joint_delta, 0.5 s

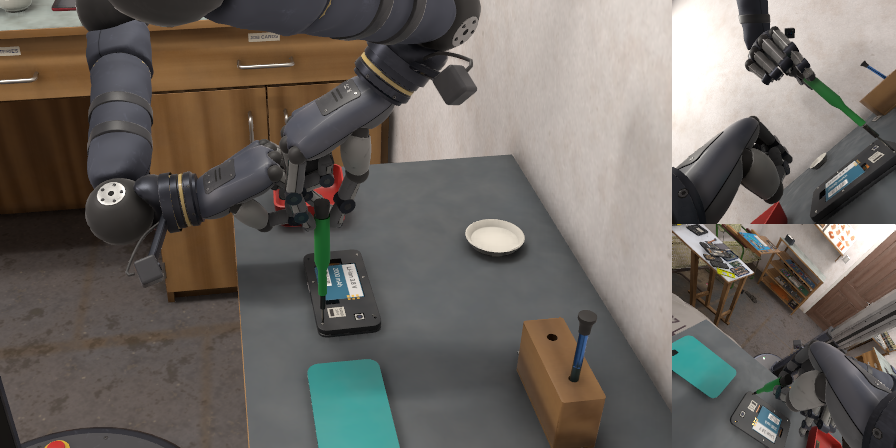R joints 75 24 -103 76 103 -100 -145, 446 -161 1024, -3 0 -100, -95 -30 3, 1, tips 15 37 124, 15 62 125, 7 45 63, -10 43 56, -22 42 51. L joints 14 -2 -84 64 -82 -92 103, 434 -48 961, 83 26 -49, -51 2 -86, 0, tips 21 -44 81, 17 -48 124, 6 -44 74, -10 -40 66, -23 -38 60. Torso joints 921. Base. Camera 509 -868 1489, -6 83 -56, 100 7 -1

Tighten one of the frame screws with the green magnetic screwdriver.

R501502501505500499503499t502518493i503481493m500500500r500499500l501499501 Lt500500500i500500501m500500501r500500500l500500500 B500500500
